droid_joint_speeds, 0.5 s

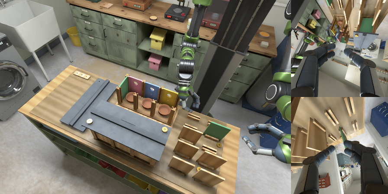R joints -18 -4 117 7 -69 -133, 476 8 209, 0 61 -79, -96 21 16, 22, tips 0 -20 145, 12 19 146, -12 19 146. L joints 20 41 82 54 -103 -161, 635 235 423, -29 -76 -58, 95 -18 -25, 21, tips 0 20 146, 12 -18 146, -12 -19 146. Torso joints 792. Base. Camera 1060 54 936, -53 -33 -78, -56 82 4

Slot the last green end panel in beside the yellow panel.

[-0.40, 0.29, -0.41, 0.17, 0.20, -0.18, 0.82, 0.000, 0.000, 0.000, 0.000, 0.000, 0.000, 0.000, 0.000, 0.000, 0.00, 0.00, 0.00, 0.00, 0.00, 0.00, 0.83, 0.000, 0.000, 0.000, 0.000, 0.000, 0.000, 0.000, 0.000, 0.000, 0.000, 0.000, 0.000, 0.000]
